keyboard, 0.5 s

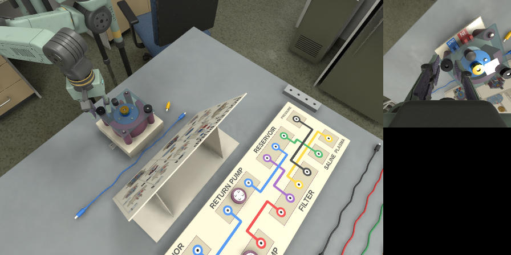R -268 644 407, 0 100 0, 97 0 23, 35. Base. Camera 783, 2 88 47, 100 -3 0

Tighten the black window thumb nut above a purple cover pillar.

> q58
